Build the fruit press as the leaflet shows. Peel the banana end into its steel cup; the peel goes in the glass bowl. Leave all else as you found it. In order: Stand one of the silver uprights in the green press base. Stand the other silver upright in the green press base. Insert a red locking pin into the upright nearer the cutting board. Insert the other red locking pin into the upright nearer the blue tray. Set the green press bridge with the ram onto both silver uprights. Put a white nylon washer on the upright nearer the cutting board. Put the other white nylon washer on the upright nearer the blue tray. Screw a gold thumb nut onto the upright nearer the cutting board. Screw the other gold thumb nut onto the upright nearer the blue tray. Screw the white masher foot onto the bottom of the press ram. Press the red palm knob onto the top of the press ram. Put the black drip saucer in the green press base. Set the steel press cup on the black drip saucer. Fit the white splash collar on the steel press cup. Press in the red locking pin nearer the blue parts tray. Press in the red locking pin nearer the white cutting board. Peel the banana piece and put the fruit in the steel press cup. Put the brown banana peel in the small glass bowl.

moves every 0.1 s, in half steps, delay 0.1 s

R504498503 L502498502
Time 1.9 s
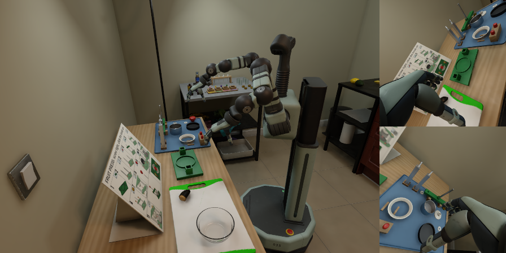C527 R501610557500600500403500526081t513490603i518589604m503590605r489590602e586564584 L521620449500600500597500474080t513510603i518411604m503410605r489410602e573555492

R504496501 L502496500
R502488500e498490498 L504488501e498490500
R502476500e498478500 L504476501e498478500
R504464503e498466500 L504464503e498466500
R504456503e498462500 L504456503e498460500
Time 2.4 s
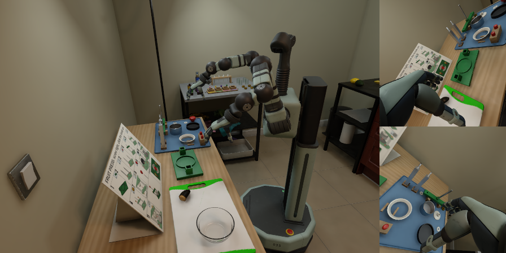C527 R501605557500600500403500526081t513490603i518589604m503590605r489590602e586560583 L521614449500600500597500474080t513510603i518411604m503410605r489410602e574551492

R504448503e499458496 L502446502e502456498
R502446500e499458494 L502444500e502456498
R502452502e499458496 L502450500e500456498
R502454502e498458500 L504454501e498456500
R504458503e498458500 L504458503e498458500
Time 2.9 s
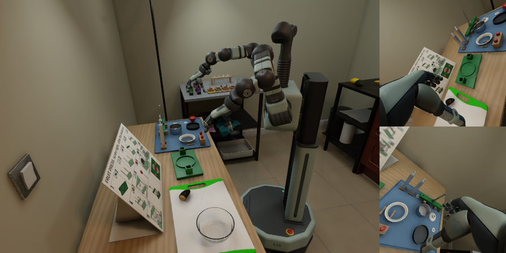C527 R501593557500600500403500526081t513490603i518589604m503590605r489590602e587548583 L521602449500600500597500474080t513510603i518411604m503410605r489410602e574539492

R504456501e498460498 L504456503e498458500
R504454501e498460498 L502454502e498458500
R504456501e496460499 L502456502e498458500
R504458503e498460500 L504456503e498458500
R502458502e498458500 L504456501e498458500
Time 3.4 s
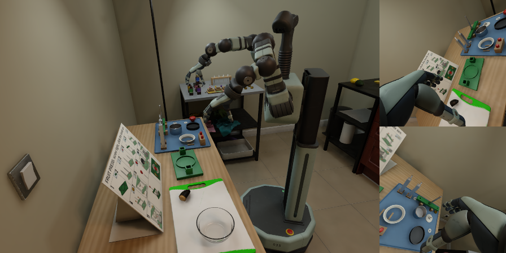C527 R501581557500600500403500526081t513490603i518589604m503590605r489590602e587537583 L521590449500600500597500474080t513510603i518411604m503410605r489410602e574528492

R504458503e498458500 L504456501e496458499
R504456501e498458500 L502456500e496458499
R504454503e498458498 L502454502e498458500
R504456503e498460498 L504456503e498458500
R504458503e496460499 L504458503e498458500
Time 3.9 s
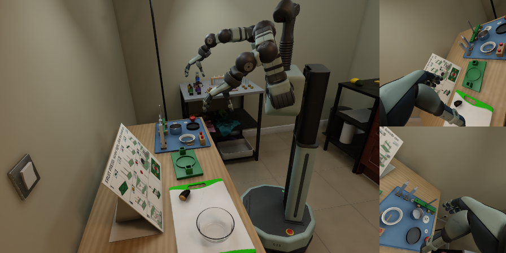C527 R501570557500600500403500526081t513490603i518589604m503590605r489590602e587525583 L521580449500600500597500474080t513510603i518411604m503410605r489410602e574517492

R504458501e496460499 L504458503e498458500
R502456500e498458498 L502454502e498458498
R502458502e498458498 L502458500e496458499
R504466503e495460503 L504466501e492460499
R504478503e495470505 L504478501e492470499
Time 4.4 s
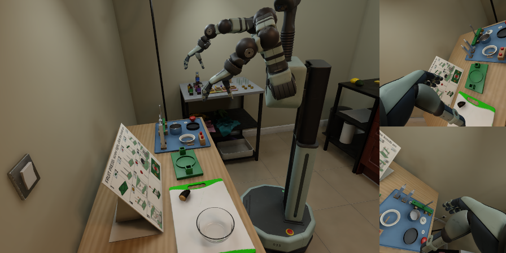C527 R501560557500600500403500526081t513490603i518589604m503590605r489590602e587514583 L521569449500600500597500474080t513510603i518411604m503410605r489410602e574506492

R504490503 L504488503
hold
hold
hold
hold
R518510529500498502500
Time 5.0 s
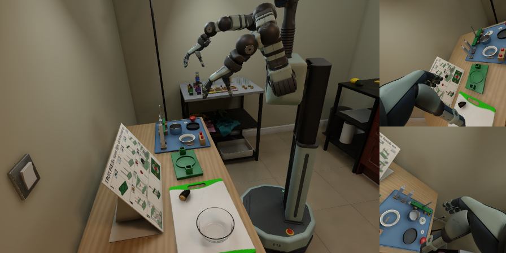C527 R501559557500600500403500526081t513490603i518589604m503590605r489590602e586512584 L521569449500600500597500474080t513510603i518411604m503410605r489410602e574504492

R531526559498496502500
R542534581495494503500
R545538588495494503500
R545538588497494504500
R544540584499494504500
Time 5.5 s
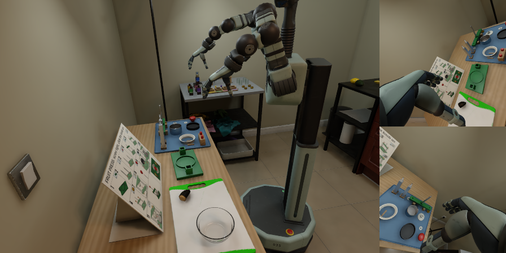C527 R509567574497600497402498522081t513490603i518589604m503590605r489590602e593509608 L521568449500600500597500474080t513510603i518411604m503410605r489410602e574504493

R544540582497494504500
R544538584498494502500 L502500498
R546538586498494502500e539526591
R545540588497494504500
R545540588497494504500
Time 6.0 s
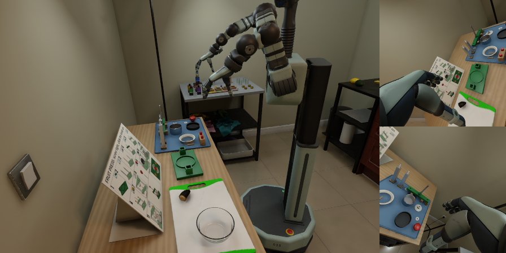C527 R519577596494600496402495517081t513490603i518589604m503590605r489590602e604514632 L521569449500600500597500474080t513510603i518411604m503410605r489410602e573504492

R544538586497494504500
R544538584497494504500
R544540582497494504500e555564577
R541536577498494502500e551578577
R536532568498494502500e542584567
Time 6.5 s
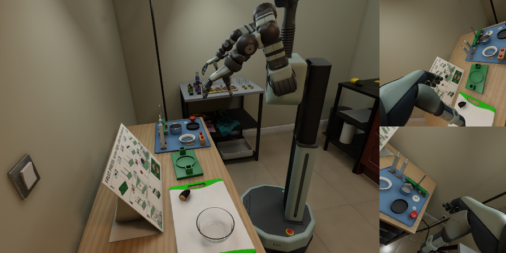C527 R530589620491599492401492511081t513490603i518589604m503590605r489590602e618529653 L521568449500600500597500474080t513510603i518411604m503410605r489410602e573504492

R522518542e524556540
hold
hold
hold
hold
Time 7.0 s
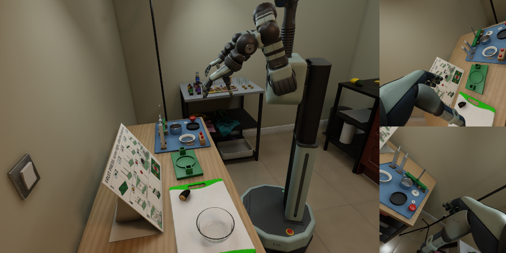C527 R532591625491599492401492509081t513490603i518589604m503590605r489590602e622536658 L521569449500600500597500474080t513510603i518411604m503410605r489410602e573504492

hold
R504498501
hold
R504498499
hold
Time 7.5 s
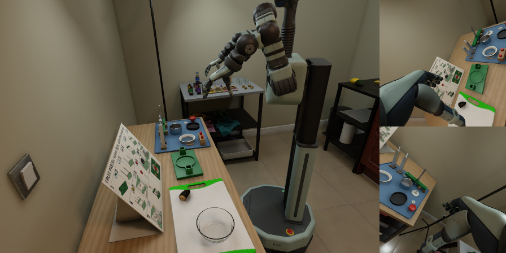C527 R533591625491599492401491510081t513490603i518589604m503590605r489590602e622536658 L521568449500600500597500474080t513510603i518411604m503410605r489410602e573504492

hold
R502498498
Lr500501500
Li501500500m501500500r500517501
Li502500500r501544490
Lm502500500r502553464
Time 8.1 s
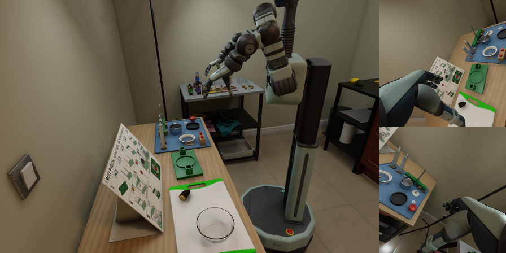C527 R533591625491599492401492510081t513490603i518589604m503590605r489590602e622536658 L521568449500600500597500474080t513510603i519411604m504411605r490430602e573504492

Lr502537456
hold
hold
Lr500500495
L497502504t500499500i500504501m500502500r500499496
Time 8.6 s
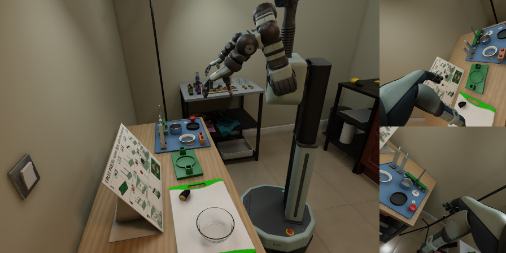C527 R533591625491599492401492510081t513490603i518589604m503590605r489590602e622536658 L521568449500600500597500474080t513511603i520411604m505411605r492467558e573504492

L476516525500496500500t500495501i500508501m500505500
L452532551500492500500t500492501i500510501m500508500r500500499
L437544569500490500500t500490501i500511500m500510500
L432548575500490500500t500489500i500510500m500511500
L432548577500490502500t500489500i500511500m500511500
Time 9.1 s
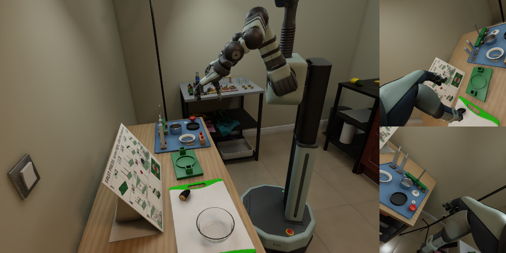C527 R533591625491599492401492510081t513490603i518589604m503590605r489590602e622536658 L509577462501600500598499481063t513499605i520426605m505422605r492466556e566508503

L432546575500488502500t500489500i500510500m500511500e461542569
L432546573500488500500t500494500i500504500m500507500
L432548575500490500500t500495500i500503500m500505500
L430548572500490502500t500496500m500504500e483530542
L432548573500488502500t500495500i500503500e494516523
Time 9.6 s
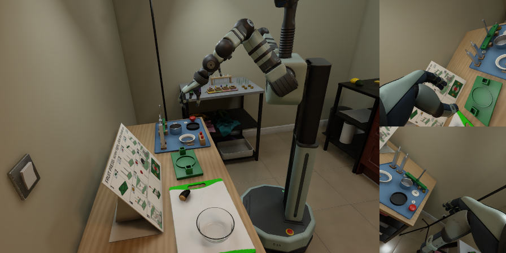C527 R533591625491599492401491510081t513490603i518589604m503590605r489590602e622536658 L490590481501600500600499490042t513489604i520435606m505433605r492466556e558518519

L432546573502488502500t501477495i499513498m500511497r500500498e494510511
L432544573500488502500t500499500i501500500m500501500r500500499e487512504
L430546572500490502500i501497500e478514497
L430546572500490502500r500500501e471518492
L430548572500488500500e464526486
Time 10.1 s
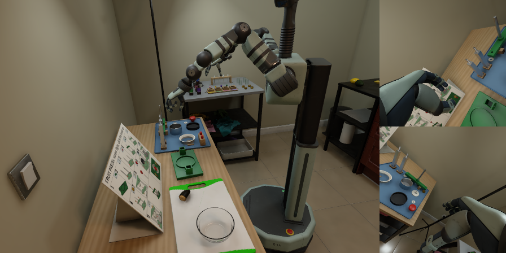C527 R533591625491599492401491510081t513490603i518589604m503590605r489590602e622536658 L469604502500600500600500501036t513485604i520436605m505436605r492466555e554521519

L430548572500488500500m500499500e457536489
L433546571500490502500e453552503
L433544571500490502500
L435544571502490502500
L444540564502490502500
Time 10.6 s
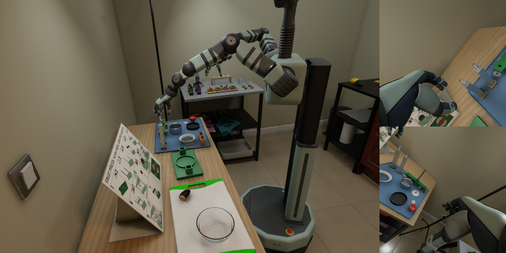C527 R533591625491599492401491510081t513490603i518589604m503590605r489590602e622536658 L453615519500600500600500510038t513486604i520435605m505435605r492466556e543535520

L466526537
hold
hold
L505496497
L503502496500500500500
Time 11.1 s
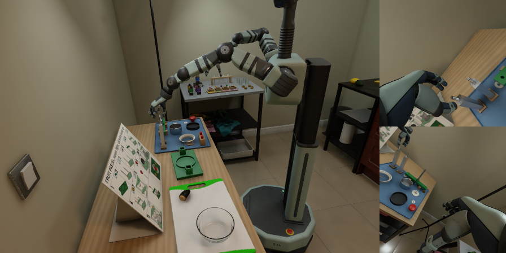C527 R533591625491599492401491510081t513490603i518589604m503590605r489590602e622536658 L448618524500600500599500512038t513486604i520435605m505435605r492466556e540540521

L501526494
L500548490
L502560490
L501556492
L503552496
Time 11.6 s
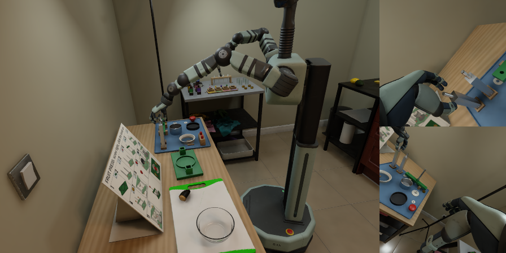C527 R533591625491599492401492510081t513490603i518589604m503590605r489590602e622536658 L448629523500600500599500513038t513486604i520435605m505435605r492466556e537546521

L503548496
L503530496
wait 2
L502498498
Lt500498500i500502500m500502500
Lt500495500i500505500m500505500
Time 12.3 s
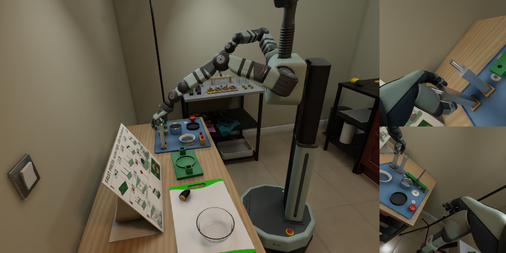C527 R533591625491599492401491510081t513490603i518589604m503590605r489590602e622536658 L448636523500600500599500513038t513486604i520435605m505435605r492466556e535550521

Lt500495500
Lt500495500i500505500m500505500
Lt500496500i500505500m500505500
Lt500496500i500505500m500505500
Lt500496500i500505500m500505500
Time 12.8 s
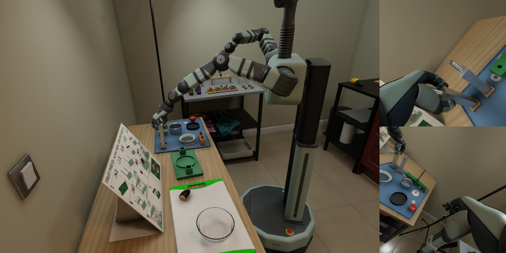C527 R533591625491599492401492510081t513490603i518589604m503590605r489590602e622536658 L448636523500600500599500513024t513480605i520443605m505443605r492466556e535550521

Lt500496500i500505500m500505500
Lt500496500i500505500m500505500
Lt499500500i500506500m500503500
Lt500492498i499503499m500503499r500500499
Lt501483495i498506498m500506497r500500498
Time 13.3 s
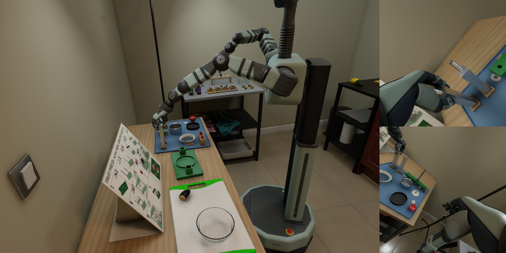C527 R533591625491599492401491510081t513490603i518589604m503590605r489590602e622536658 L448636523500600500599500513017t512478605i521449606m505448606r492466555e535550521

Lt503476491i498508496m499509495r500500497
Lt503478492
Lt503478492i498511496m499511495r500500498
Li498512496r500500498
Lr500500498
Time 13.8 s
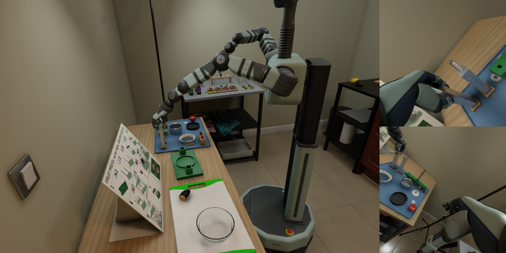C527 R533591625491599492401492510081t513490603i518589604m503590605r489590602e622536658 L448636523500600500599500513014t513475604i520448605m505448605r492466552e535550521

hold
Lt502479492r500500498
L503498496
L505496497
Lr500499498
hold
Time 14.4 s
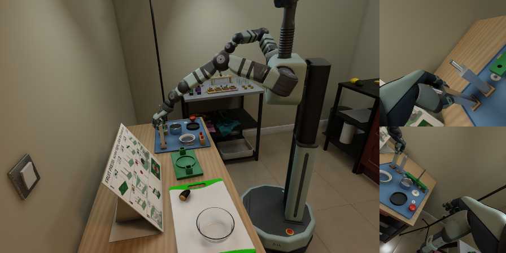C527 R533591625491599492401492510081t513490603i518589604m503590605r489590602e622536658 L448636523500600500599500513014t513475604i520448605m505448605r492466549e536550521

L503498496
hold
L503488496r500499499
L503470496
L502452498
L502438498
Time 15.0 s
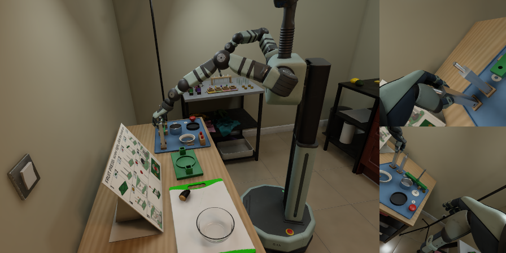C527 R533591625491599492401492510081t513490603i518589604m503590605r489590602e622536658 L448631523500600500599500513014t513475604i520448605m505448605r492464547e537547521

L502448498
L503472496
L503494496
hold
Lt501479493r500499500
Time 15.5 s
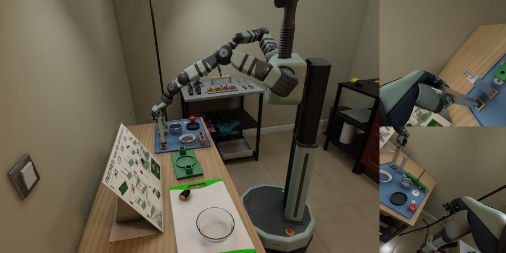C527 R533591625491599492401492510081t513490603i518589604m503590605r489590602e622536658 L448625523500600500599500513014t513475604i520448605m505448605r492464547e538543521

B499500505
B495501519
B490501534
B488502540
B491501531
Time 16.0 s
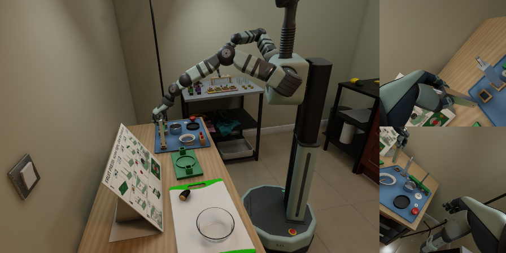C527 R529591616491599491400492502081t513490603i518589604m503590605r489590602e616536656 L453625507500600500598500520014t512476605i519448605m505448605r492463547e543543512

hold
hold
hold
hold
hold
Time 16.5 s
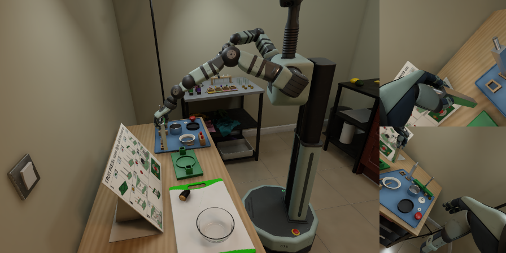C527 R528591614492599491400492499081t513490603i518589604m503590605r489590602e614536655 L454625503500600500597500523014t512476605i519448605m505448605r492463547e544544510

hold
hold
hold
hold
L520494473
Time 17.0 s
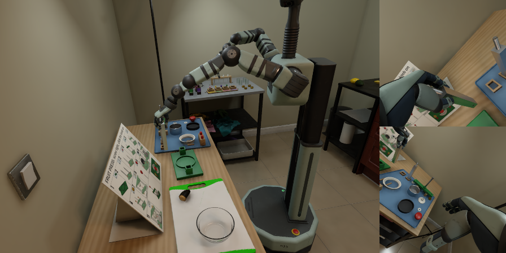C527 R528591613492599491400491499081t513490603i518589604m503590605r489590602e614536656 L455625503500600500597500523014t512476605i519448605m505448605r492463547e544543510

L541488444
L557480420
L564480415
L564482413
L562484412
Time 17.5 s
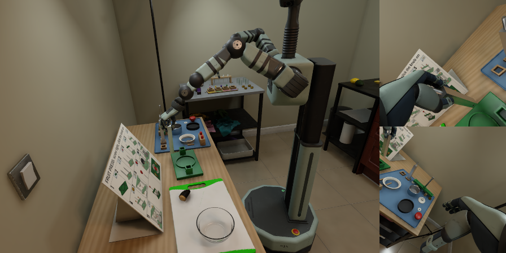C527 R529591613491599491400491499081t513490603i518589604m503590605r489590602e614536656 L468621485500600500597500523014t512476605i519448605m505448605r492463547e550531505

L562482414498502500500
L562482414
L561484416
L556490422
L539512445
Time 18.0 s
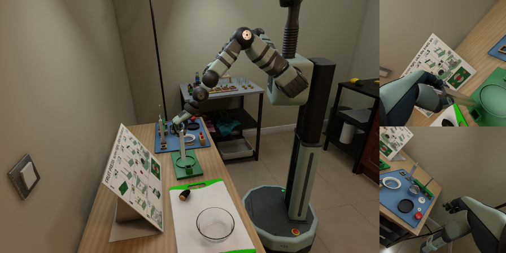C527 R528591613492599491400492499081t513490603i518589604m503590605r489590602e614536656 L484617463499600499598501522014t512476605i519448605m505448605r492463547e555523494

R502498498 L518534474
L505530493
L502512500
hold
hold
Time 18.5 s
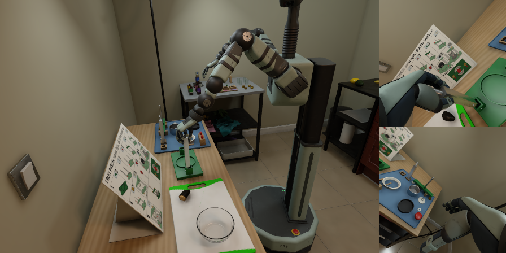C527 R528591613492599491400492499081t513490603i518589604m503590605r489590602e614536655 L486623460500600499598500522014t512476605i519448605m505448605r492463547e553525492

hold
hold
L502500500502500500500
L506502503504500501500
L510504503504500503500
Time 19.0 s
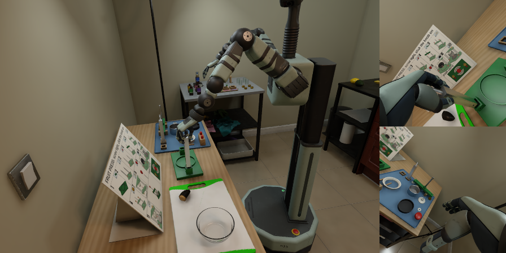C527 R528591613492599491400492499081t513490603i518589604m503590605r489590602e614536655 L486623461500600500598500522014t512476605i519448605m505448605r492463547e553524491

L508506501
L504510499
L502512498
L502510500
L502510500e489514506
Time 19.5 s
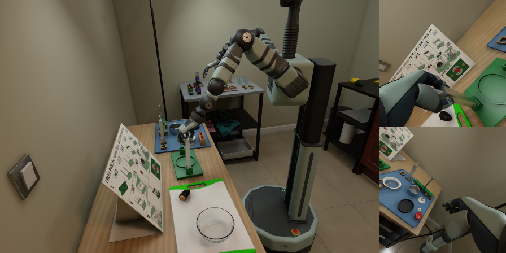C527 R528591613492599491400492499081t513490603i518589604m503590605r489590602e614536655 L487626461499600501598501522014t512476605i519448605m505448605r492463547e552526491

L502510500
L502510498
L502510498
L502510498
L502510500
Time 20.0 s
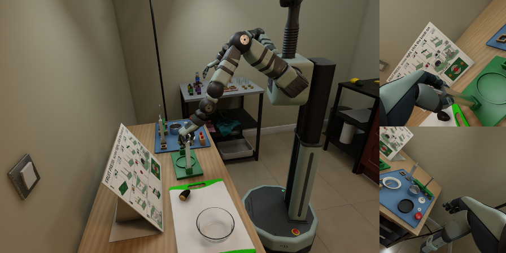C527 R528591613492599491400492499081t513490603i518589604m503590605r489590602e614536655 L487629461499600501598501522014t512476605i519448605m505448605r492463547e550528491

L502508500
L502510498
L502510498
L502510500
L502508500
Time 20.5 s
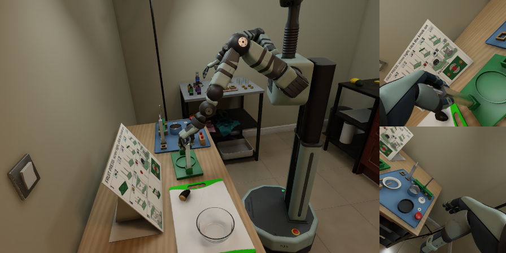C527 R528591613492599491400492499081t513490603i518589604m503590605r489590602e614536655 L487632461499600501598501522014t512476605i519448605m505448605r492463547e548530491

L502508500
hold
Lt503478492m500510496
hold
L502500498
Lt501487496i500506498m499506498
Lt500499500i500501500m500501500
Lt500501500i500499500m500499500
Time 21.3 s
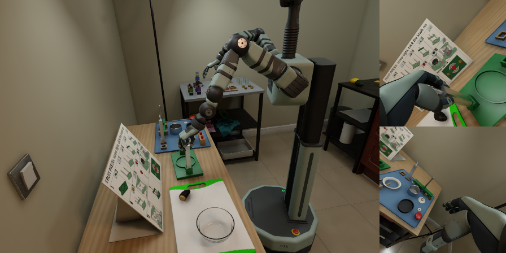C527 R528591613492599491400491499081t513490603i518589604m503590605r489590602e614536655 L487633461499600501598501522016t512476605i520448605m505448605r492463547e548531491

hold
Lt500500499i500499500m500499500
Lt500501500i500499500m500499500
Lt500504500i499495500m500495500
Lt500507500i500492500m500492500r500501504
Lt500508500i500490500m500490500r500503505
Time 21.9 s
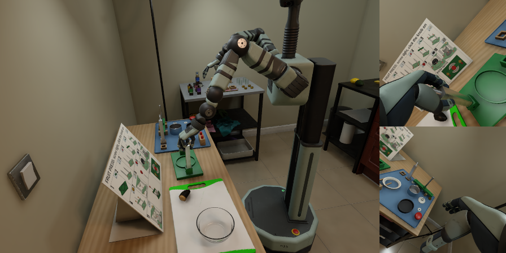C527 R528591613492599491400492499081t513490603i518589604m503590605r489590602e614536655 L487633461499600501598501522026t512481605i519442606m505442605r492464548e548531491

Lr500502505
Lt500503500r500501504
Lr500500504
Lt501500500
hold
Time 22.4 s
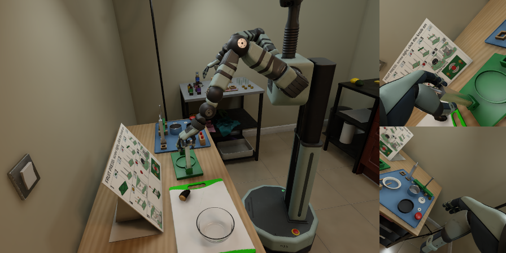C527 R528591613492599491400492499081t513490603i518589604m503590605r489590602e614536655 L487633461499600501598501522038t512486605i520435606m505435606r492466555e548531491

hold
hold
L502490498
L502470498
L504448499
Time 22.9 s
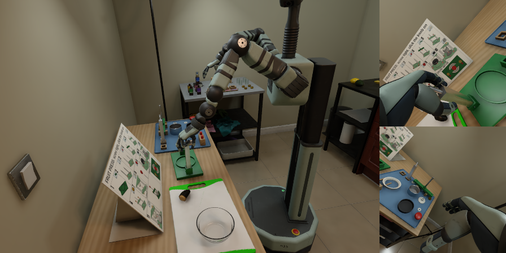C527 R528591613492599491400492499081t513490603i518589604m503590605r489590602e614536655 L487631461499600501598501522038t513486605i520435606m505435606r492466555e549529491

L504434501
L499426504
L492418513498502500500
L477430531496506499500
L457468554492510501500
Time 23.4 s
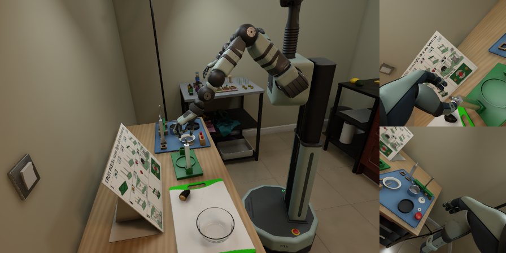C527 R529591613492599491400491499081t513490603i518589604m503590605r489590602e614536655 L485612464499600500598501520038t513486605i520435606m505435606r492466555e557520495

L441502572490512502500
L436520577490512502500
L438522577490512502500
L440522576490512502500
L444520572490512502500
